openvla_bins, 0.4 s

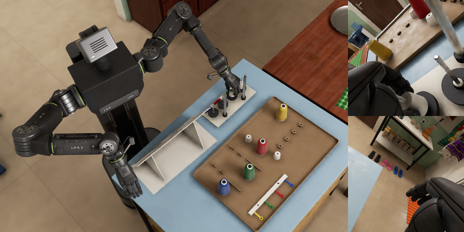R -151 252 1484, 10 53 84, 49 71 -50, 81, tips 13 -10 103, 18 89 104, 3 90 105, -11 90 102, -24 88 86. L 305 -127 2050, 13 51 85, -78 -48 41, 22, tips 13 -20 104, 20 -55 105, 5 -55 105, -8 -36 47, -18 -35 43. Base. Camera 1763, -11 -53 -84

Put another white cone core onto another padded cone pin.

128 128 128 128 128 128 255 128 128 128 128 128 128 128 128 128 128 128 128 128 128 128 128 128 128 128 128 128 78 127 139 130 128 123 129 128 123 130 128 128 128 128 128 128 128 128 128
